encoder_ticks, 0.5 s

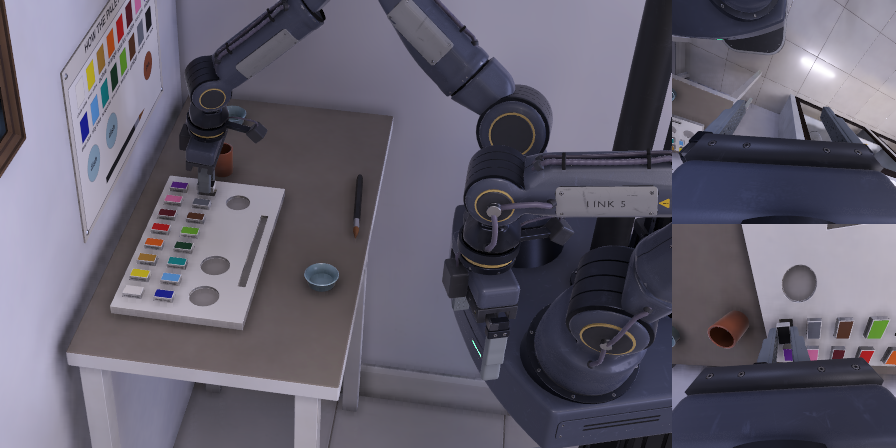R joints 24 43 4 82 -41 49 24, 521 -431 39, 3 -17 -99, 35 93 -15, 18. L joints -28 -17 -12 123 -23 80 22, 260 241 270, 0 0 -100, 0 100 0, 110. Torso joints 529. Base. Camera 643 1154 1209, -17 -76 -62, -98 20 3
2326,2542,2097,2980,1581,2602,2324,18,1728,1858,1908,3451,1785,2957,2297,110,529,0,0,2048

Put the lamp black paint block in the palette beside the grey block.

2382,2561,2146,2940,1649,2636,2244,12,1728,1858,1907,3451,1785,2957,2297,110,529,0,0,2048
